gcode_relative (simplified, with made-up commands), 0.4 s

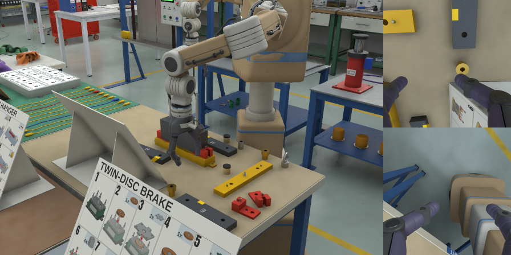R 303 -347 946, 0 0 -100, -100 0 0, 64, tips 0 -19 146, 0 62 147. L 280 483 924, -1 -1 -100, 66 75 -2, 65, tips 0 18 146, 0 -63 147. Base. Camera 181 1570 1510, 6 -91 -40, -100 -6 -1

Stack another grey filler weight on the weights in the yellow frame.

T1 G91 G1 X0.0 Y0.3 Z0.1
T2 G91 G1 X-40.1 Y87.2 Z-27.9 A0.2 B-0.6 C0.0 S64.2
